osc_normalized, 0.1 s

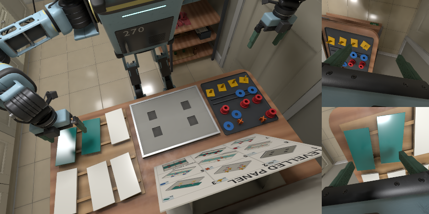R 464 -401 107, 1 0 -100, 2 100 0, 110. L 355 438 159, 2 -15 -99, 7 99 -15, 110. Base. Camera 811 -108 701, -50 9 -86, 30 95 -7

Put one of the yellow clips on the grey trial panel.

[0.000, 0.000, 0.000, 0.000, 0.000, 0.000, -1.00, 0.026, -0.035, -0.038, -0.012, -0.007, -0.041, -1.00, 0.000, 0.000, 0.000]
